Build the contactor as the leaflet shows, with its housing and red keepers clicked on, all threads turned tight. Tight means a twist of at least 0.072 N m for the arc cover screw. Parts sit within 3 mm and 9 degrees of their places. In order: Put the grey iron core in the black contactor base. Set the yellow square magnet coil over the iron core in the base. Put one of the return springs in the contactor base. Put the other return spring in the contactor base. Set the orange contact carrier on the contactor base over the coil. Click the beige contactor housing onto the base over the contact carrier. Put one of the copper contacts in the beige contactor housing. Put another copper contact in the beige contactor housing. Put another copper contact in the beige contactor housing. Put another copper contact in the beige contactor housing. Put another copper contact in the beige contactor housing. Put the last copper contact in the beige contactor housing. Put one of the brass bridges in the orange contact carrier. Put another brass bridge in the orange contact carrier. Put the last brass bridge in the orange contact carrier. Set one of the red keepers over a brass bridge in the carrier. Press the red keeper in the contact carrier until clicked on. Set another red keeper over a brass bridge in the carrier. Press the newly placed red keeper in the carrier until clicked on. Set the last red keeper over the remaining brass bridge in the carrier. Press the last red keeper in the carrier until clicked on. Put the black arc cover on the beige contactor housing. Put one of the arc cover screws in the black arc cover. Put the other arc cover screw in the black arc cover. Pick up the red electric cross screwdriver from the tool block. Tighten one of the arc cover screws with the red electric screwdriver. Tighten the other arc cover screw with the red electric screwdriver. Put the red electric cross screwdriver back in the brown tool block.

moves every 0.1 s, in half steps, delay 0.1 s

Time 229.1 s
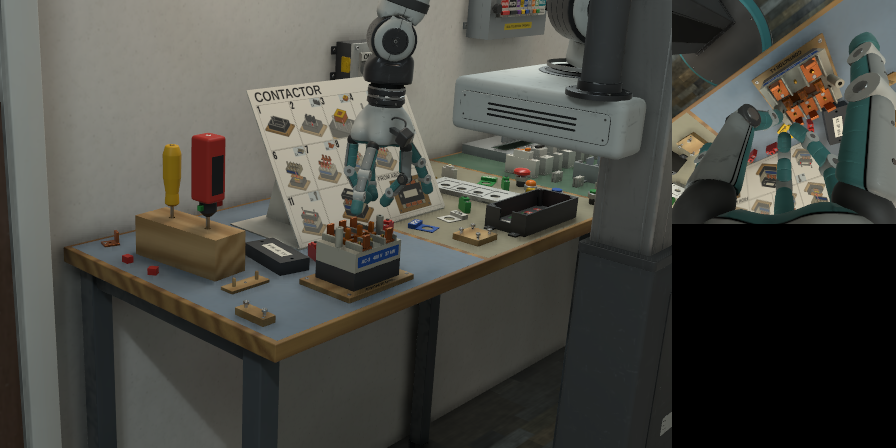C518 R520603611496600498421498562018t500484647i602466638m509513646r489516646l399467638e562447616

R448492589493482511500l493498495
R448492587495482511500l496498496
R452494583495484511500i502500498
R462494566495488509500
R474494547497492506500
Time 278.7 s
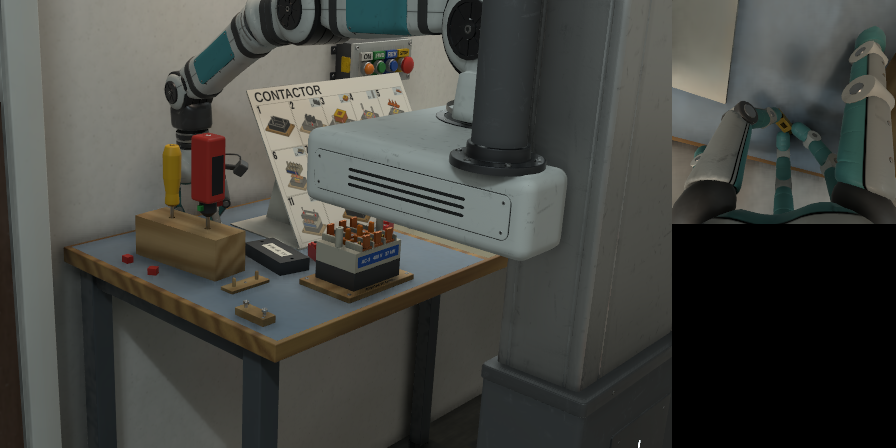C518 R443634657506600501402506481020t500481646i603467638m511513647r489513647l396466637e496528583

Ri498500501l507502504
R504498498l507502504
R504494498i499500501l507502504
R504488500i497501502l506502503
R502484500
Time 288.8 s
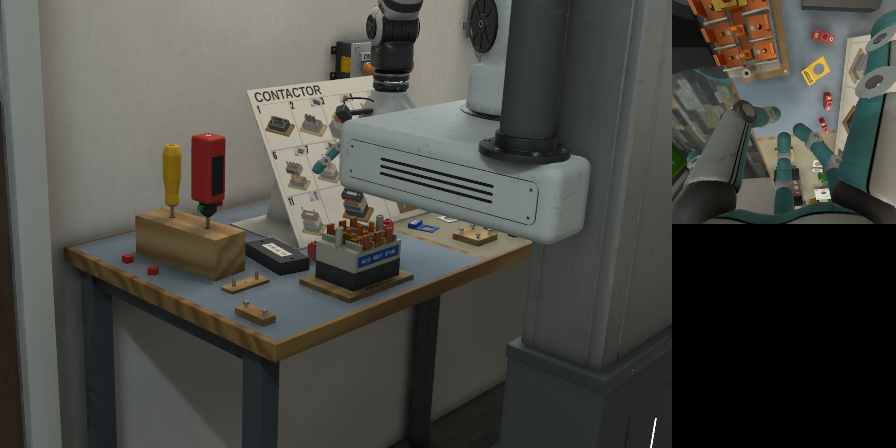C518 R530601634502600497530502595024t500480646i612463629m512516646r489516647l388464630e548454584

B510437500
B511434500
B511432500
B512431499
B512431499
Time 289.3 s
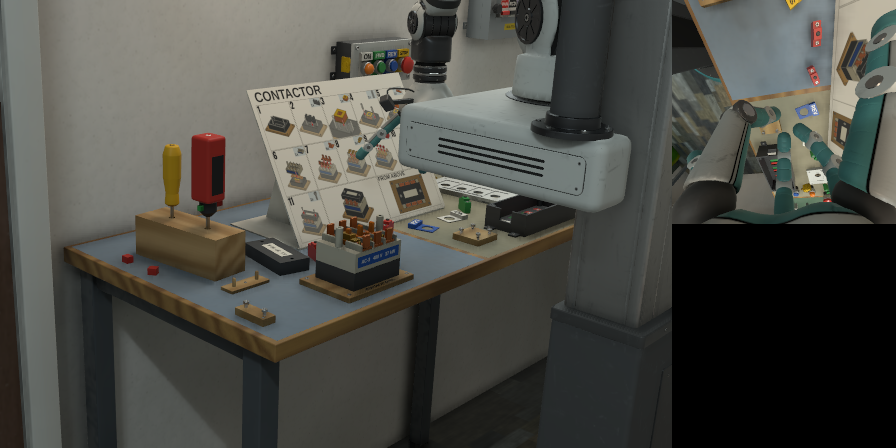C518 R548601660502600497530502595024t500480646i612463629m512516646r489516647l388464630e564454608

B511434499
B510437500
B510441500
B509446499
B508453499
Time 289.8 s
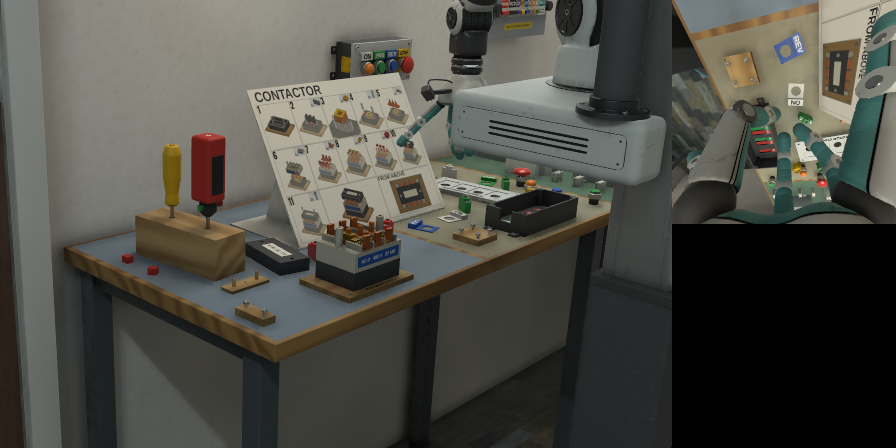C518 R569601690502600497530502595024t500480646i612463629m512516646r489516647l388464630e584454637

B507460500
B505468500
B504477500
B502486500
hold
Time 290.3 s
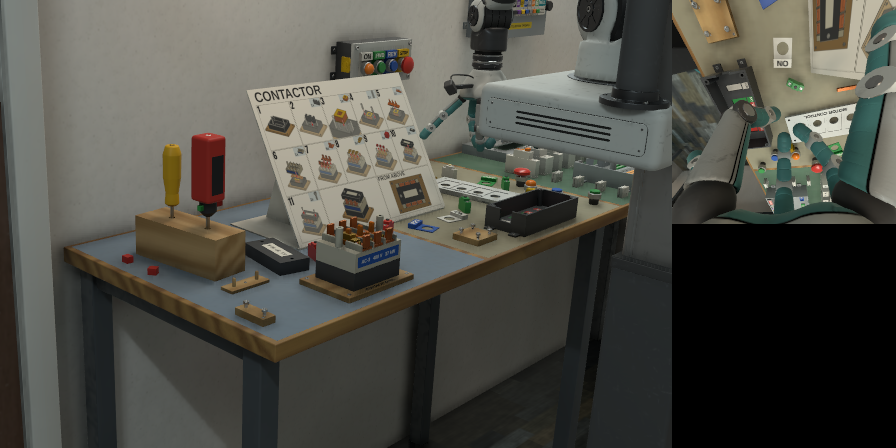C518 R580601708502600497531503595024t500480646i612463629m512516646r489516647l388464630e596454654

hold
hold
hold
hold
R515514527500522500500
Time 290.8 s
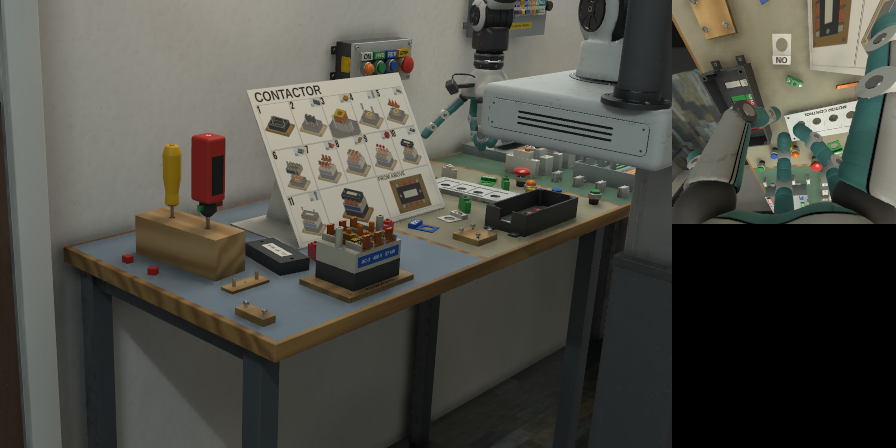C518 R581601708502600497531502595024t500480646i612463629m512516646r489516647l388464630e596454655

R527530556502544500500
R530540579502562500500
R525542588504572502500
R512542587504576502500
R500538584502576500500
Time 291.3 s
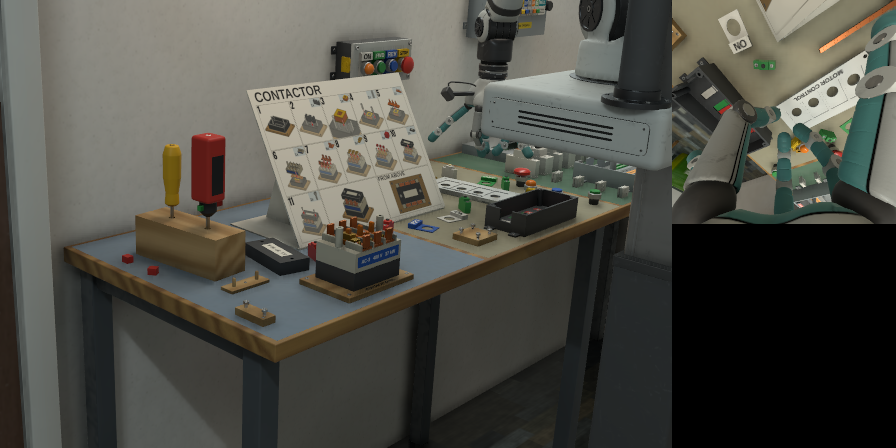C518 R586609724501600497567501574024t500480646i613463629m512516646r489516647l388464630e598464667

R484532580502576500500
R471528577504578502500
R459524574504578502500
R453522573502576502500
R451522571502576502500
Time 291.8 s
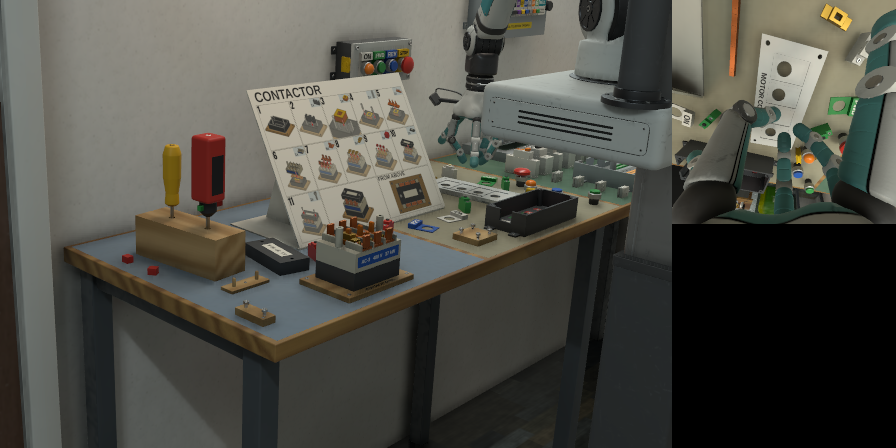C518 R581618746499600499599501511024t500480646i613463629m512516646r489516647l388464630e596480679

R453522571502578502500
R453522571502578504500
R452522569500574504500
R461518556500562504500
R472512541502546502500
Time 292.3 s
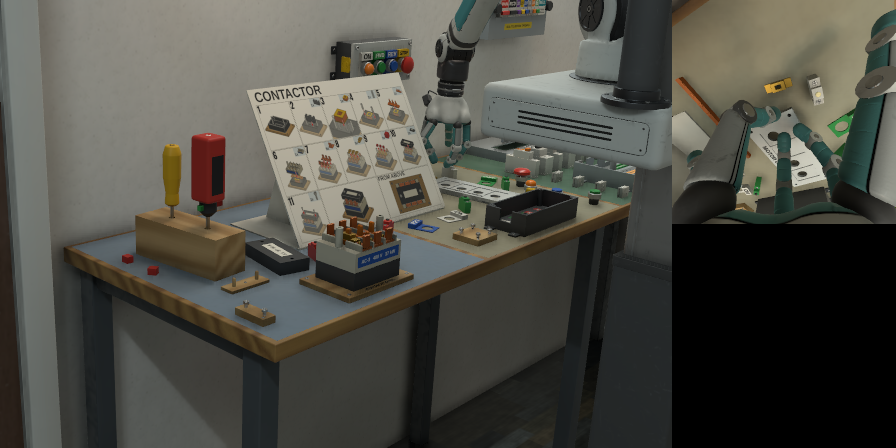C518 R567625766497600500582503443024t500480646i613463629m512516646r489516647l388464630e590500687

R486504521502524502500
hold
R500496498
hold
hold
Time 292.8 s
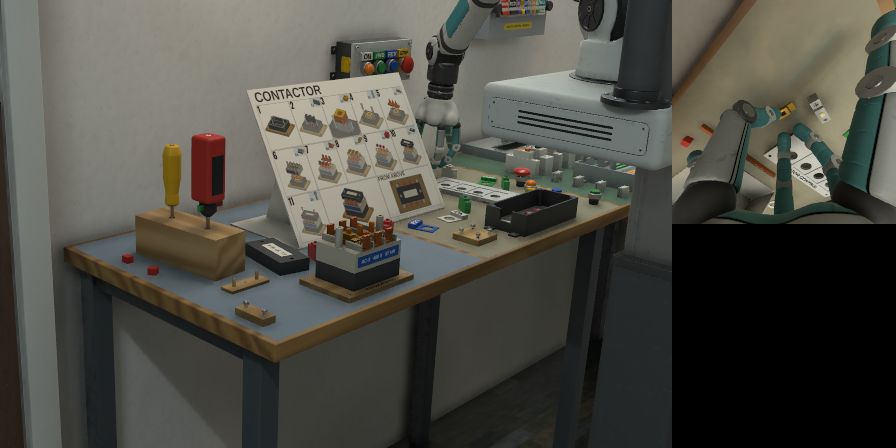C518 R563627772496600501568504427024t500480646i613463629m512516646r489516647l388464630e589507689

hold
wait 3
R500496496
hold
hold
hold
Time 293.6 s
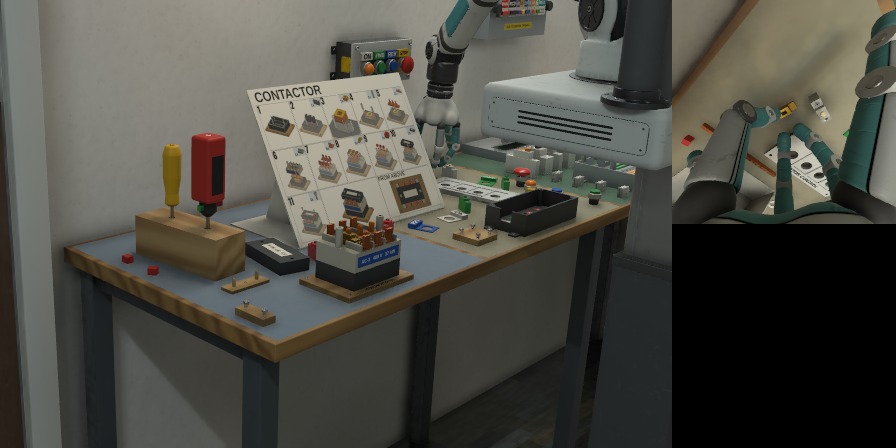C518 R563626771496600502568504427024t500480646i613463629m512516646r489516647l388464630e588507689

R500514496500502500500
R500530496
R500536496500502500500
R500532496
R502518496
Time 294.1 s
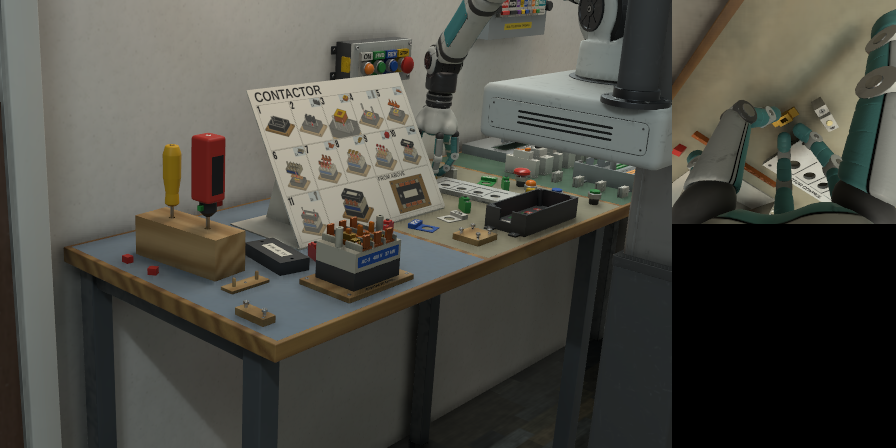C518 R563633771496600501567504426024t500480646i613463629m512516646r489516647l388464630e588511689

hold
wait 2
Rt500503500m498498500r502497500l499499499
Rt500505500m497497500r503496500
Rt500505500m497497500r503496500
Rt500505500m497496500r503495500l499500499
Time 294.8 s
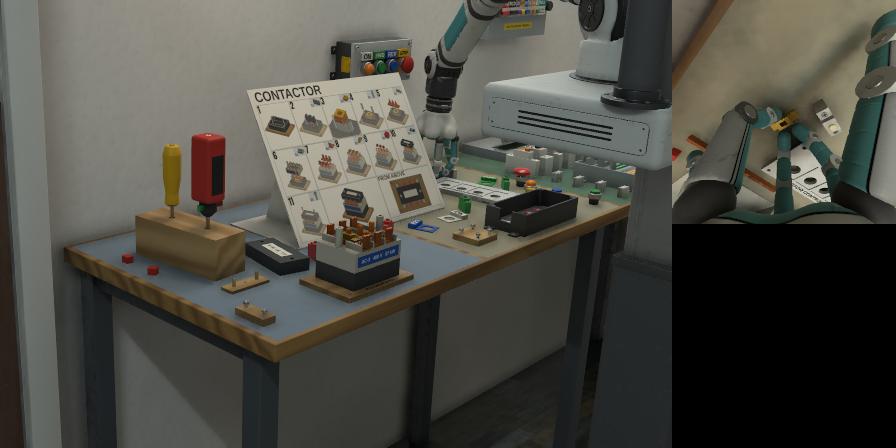C518 R563634771496600501567504426018t500483647i613463629m510514646r490514647l388463630e588513689

Rt500505500m497496500r503495500
Rt500500499m497496500r504495499
Rt500503498m499498498r502497497
Rt500507496i496501503m498496497r503495496l501500501
Rt500511495i494502505m497495496r504494496l504501504
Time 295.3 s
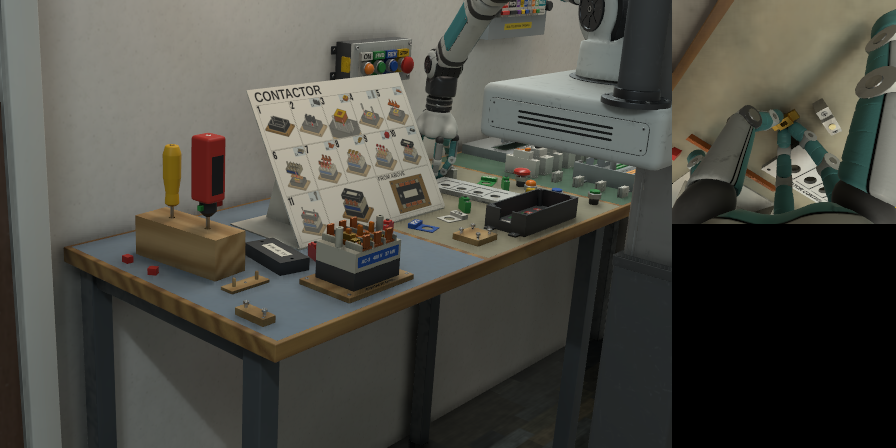C518 R563634771496600501567504426012t500485647i613463629m508511647r492511647l389464631e588513689

Ri494502505l507502506
R500498498i494502505m497494496l507502506
Ri494502505r503493496l506502505
Ri494502504l505502503
Ri494502504m498493497l503501502
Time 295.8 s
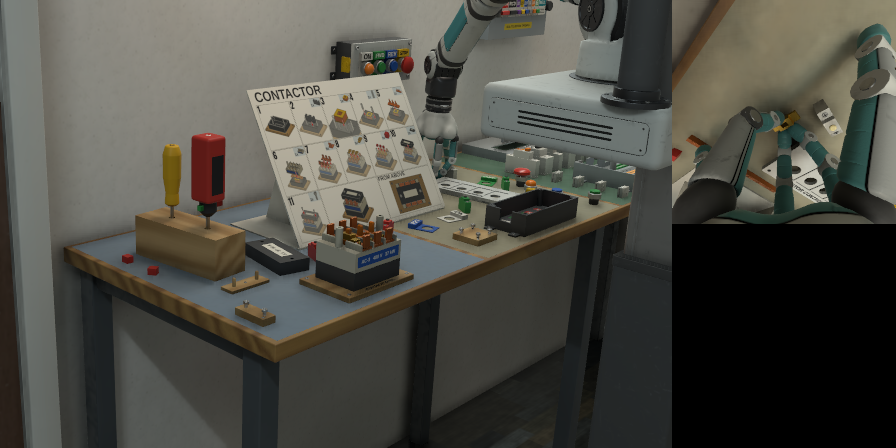C518 R563634771496600501567504426011t500487647i604466636m507511646r493511647l397466637e588513689

Ri494502504l503501502
R502496498i494502504l505502503
R502490498i493502504
R502478498i494502504
R505464493t500509495i495502503l504501502
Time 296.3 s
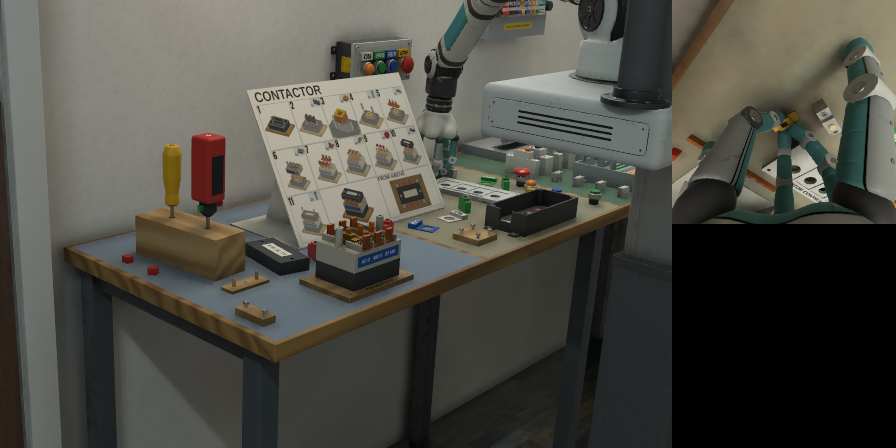C518 R563634771496600501567504426011t500487647i595469642m508511646r493511646l404469642e588512689

R522450476
R546438455i499501500r502493497l503501502
R564432438l503501501
R574430431i499500500m498493496
R565432423498498498500
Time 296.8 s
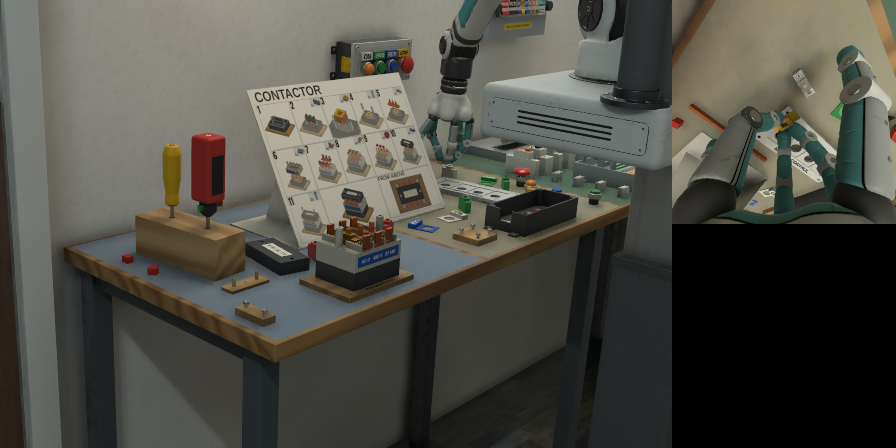C518 R574619761495600502567505426011t500487647i590471645m508511646r493511647l409470645e595486683

R552436413498494498500r502493496l501501501
R525448401500488500500
R491468390500482500500
R465484387498478498500
R451490388498476498500
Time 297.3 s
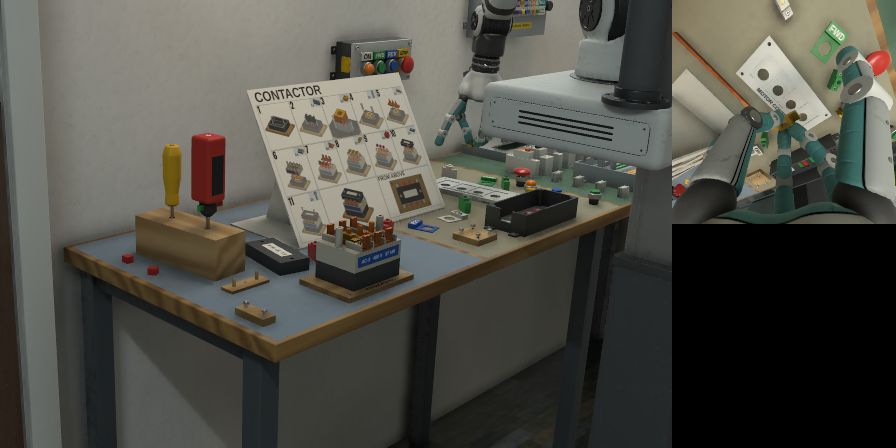C518 R581606738495600502573505432011t500487647i589471645m507511646r493511646l410471645e598467671

R449492390498474498500m499493497r501493497
R449492388498474500500
R449494388498474500500
R449494388498476500500
R449494390498476500500
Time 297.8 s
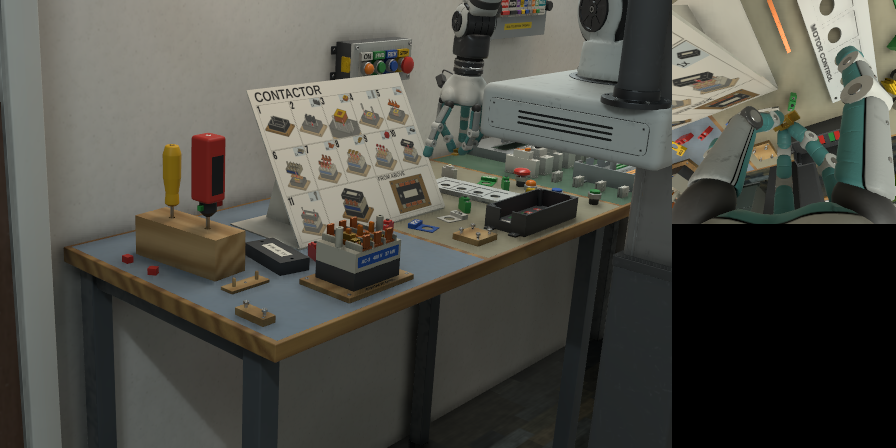C518 R567604708497600501587503451011t500486647i589471645m508511646r492511647l411471646e591456656

R449494390498474500500
R451494390500474500500
R451492390500476502500
R449492390498476502500
R449494392498474500500
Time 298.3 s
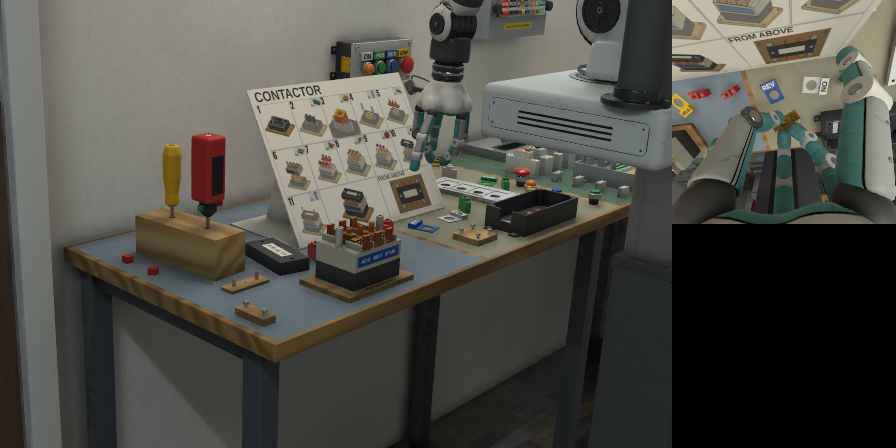C518 R554603679497600500596503473011t500486647i589471645m508511646r492511647l411471646e584450642

R449494392498474500500
R449492390498476502500
R449492390498476502500
R449494390498474500500
R449494390496474500500
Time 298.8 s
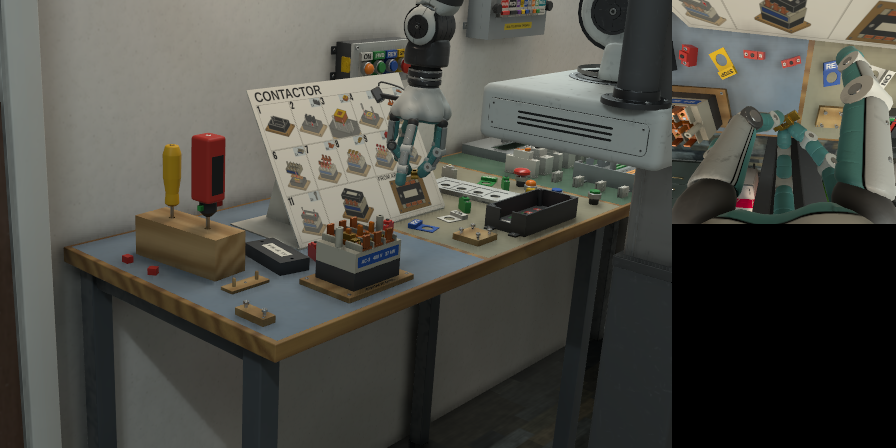C518 R540602649497600499600503496011t500486647i589471645m508511646r492511647l411471646e578446627

R449494390496476502500
R449492392498476502500
R449492392498474502500t500510494m500493497r500492497l500499499
R447492391498474502500
R447494391496476500500
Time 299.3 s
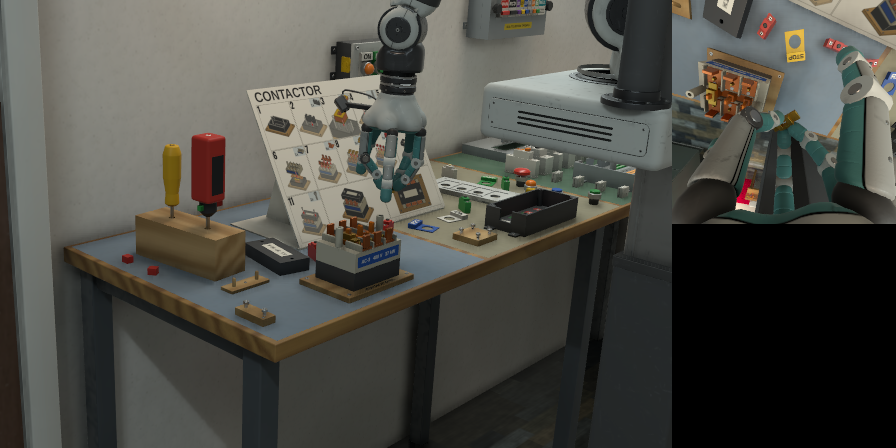C518 R526600619497600498598503520011t500487647i589471645m508511646r492511647l411471645e572446612

R445498393496476500500
R442504395498478502500
R438518400498484502500
R433536408498492500500
R428548417498496500500
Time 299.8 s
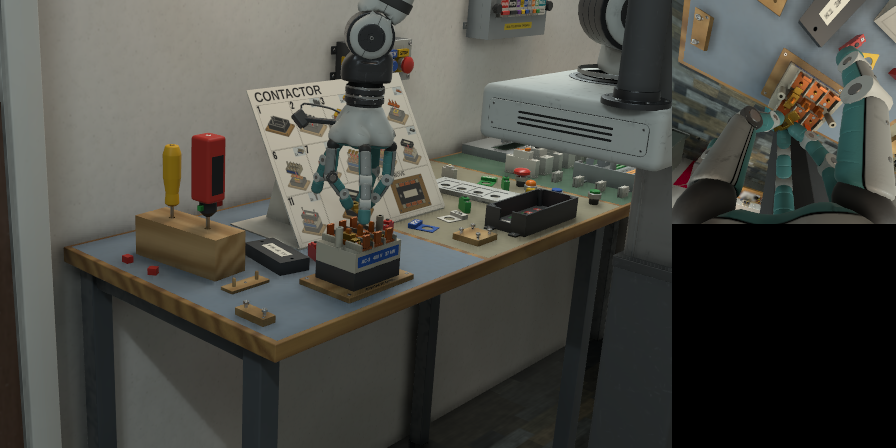C518 R511602590497600497592503540011t500487646i589471645m508511646r492511647l411471645e564451599

R426556423
R433568432
R444582443
R460586462
R480578480
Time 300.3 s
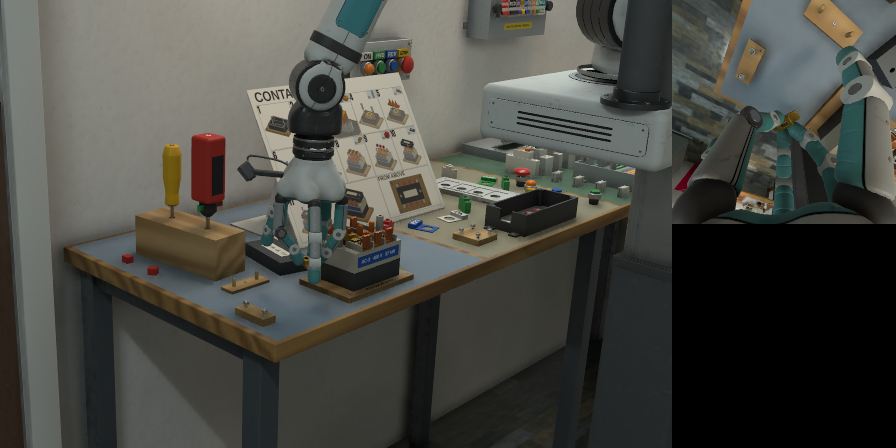C518 R493619570498600497591503542011t500487646i589471645m508511646r492511647l411471645e546469587

R493554495
R500522500
R500502502
hold
hold
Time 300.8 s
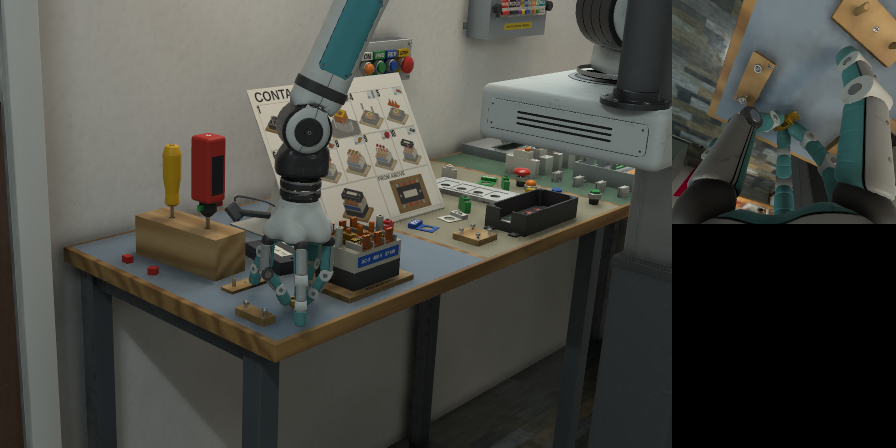C518 R490631568498600496591504541011t500487646i589471645m508511646r492511647l411471645e539479584

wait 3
R504498502
hold
R502498502
hold
hold
R502504502
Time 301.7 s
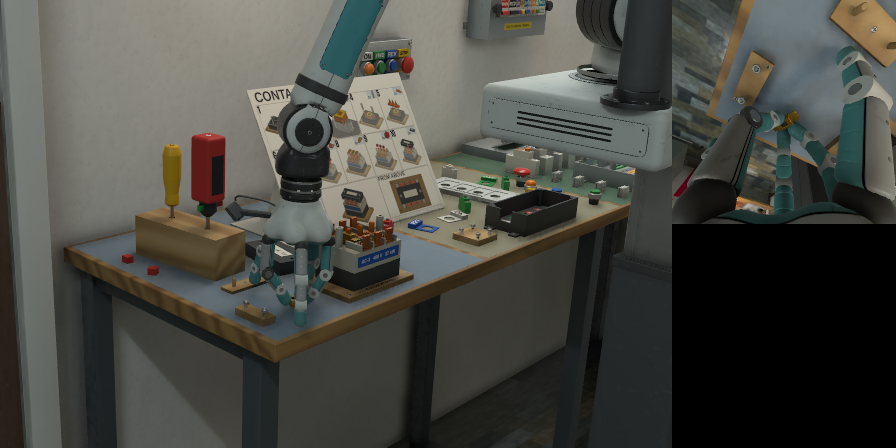C518 R490631568498600496591504541011t500487646i589471645m508511646r492511647l411471645e539479584

R502510502498500502500
R502514500
R504512500
R504506500500500502500
hold
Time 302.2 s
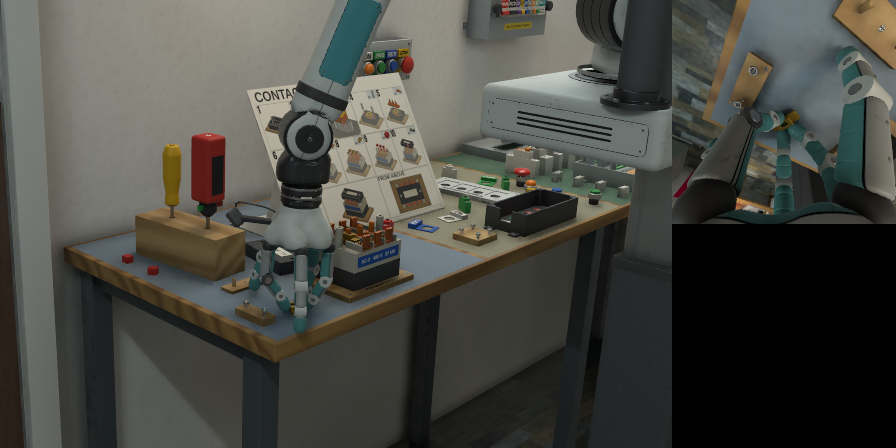C518 R490634568497600496591505541011t500487646i589471645m508511646r492511647l411471645e538481584

hold
Rt500508496m500495498r501494497
Rt500503498m500498499r500498499
Rt500499500m501500500r499500500
Rm501501500r499501500
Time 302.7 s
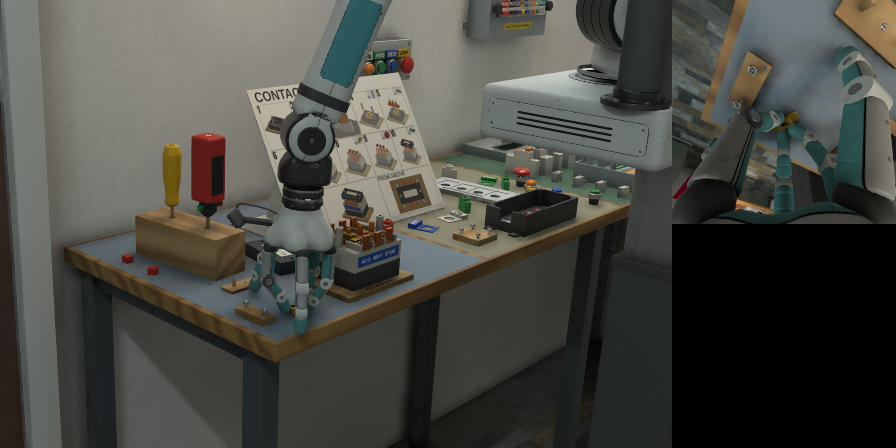C518 R490634568496600496591505541011t500486647i589471645m508511646r492511647l411471645e538481584

hold
Rt500500499m501501500r499501500
Rt500497500m502502500r498502500
Rt500493500i508498496m504505500r496506500l492498496
Rt500491500i513496492m506508500r494508500l487496493
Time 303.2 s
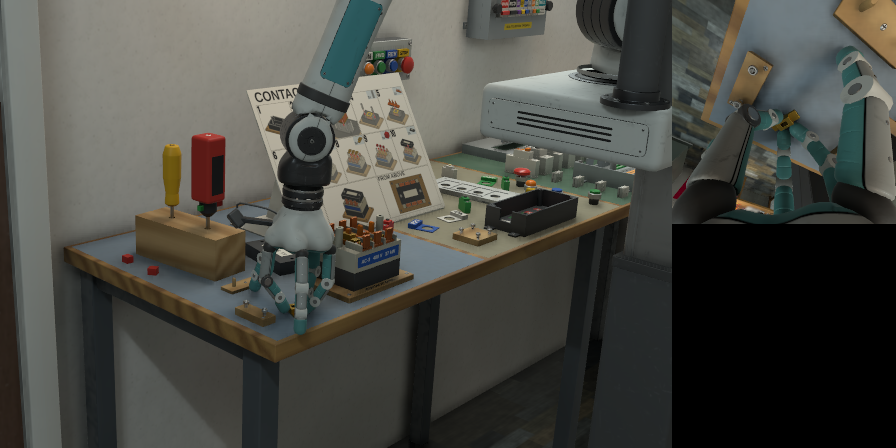C518 R490634568496600496591505541016t500484647i589471645m509513646r491513647l411471645e538481584

Ri513496492m504506501r496506500l487496492
Rt500497500i513496491l487496491
Ri510497493m501501500l489497492
Ri508497494l492497493
Ri505498496
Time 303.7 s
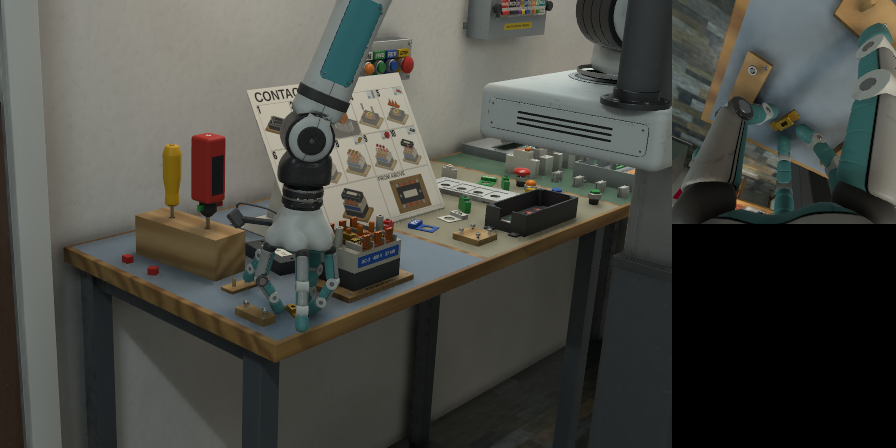C518 R490634568496600496591505541033t500475647i607465634m514519647r486520647l392465633e538481584

Rl499499498
Ri501500499l498500498
Rl498500498
Ri501500499
R502492500i502499498l498499498
R502468500500496500500
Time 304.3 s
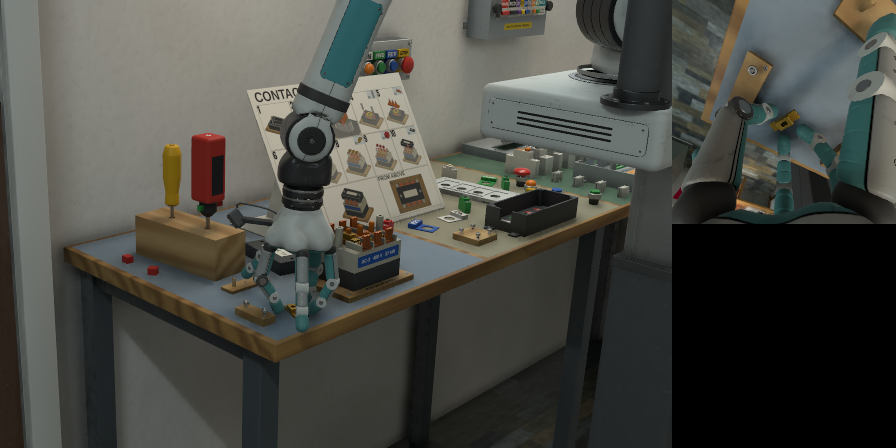C518 R490634568496600496591505541034t500475647i611464631m515520646r486520647l393465634e538481584

R502448500500486500500
R504458502500462500500i501500499
R504484502502440500500
R504498500502430500500
R504498498500428500500
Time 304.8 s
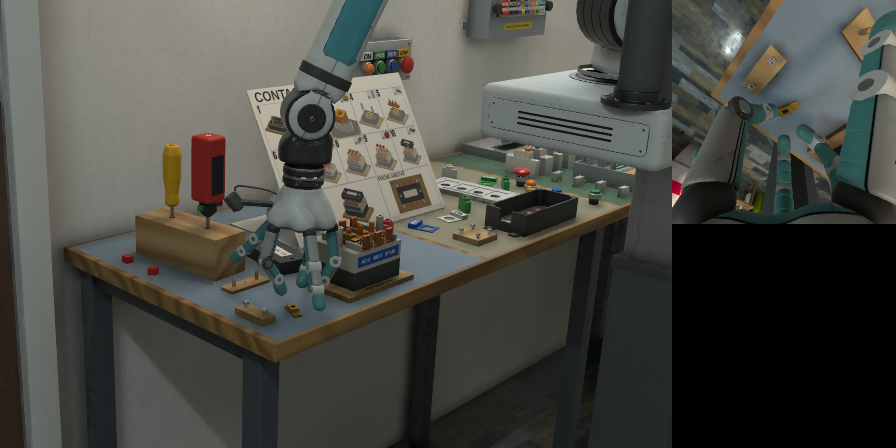C518 R491626568497600495577505564034t500475647i612464630m515520646r486520647l393465635e541475585

R506498499500426502500
R504498500500426502500
R504498500500428500500i502499498
R504498500500428500500
R504498500498428502500
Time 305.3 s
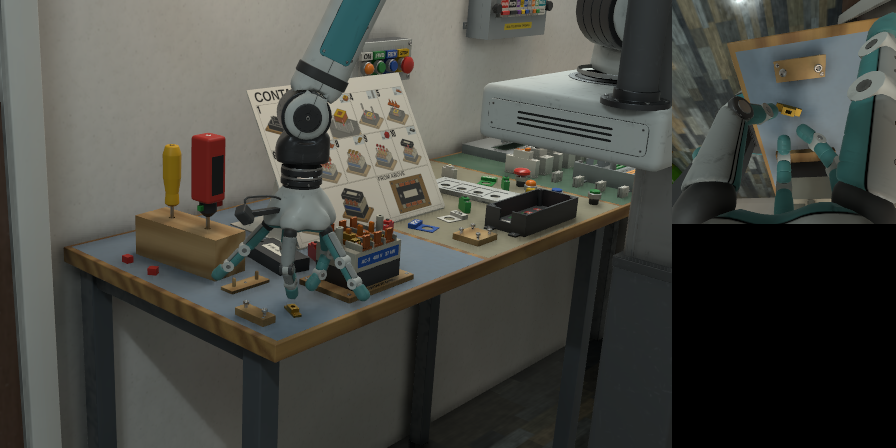C518 R491626568500600495520505598034t500475647i611464631m515520646r486520647l393465635e541476585

R504498500498430502500
R504498500498442500500
R504498500500458500500
R504498502500478500500
hold
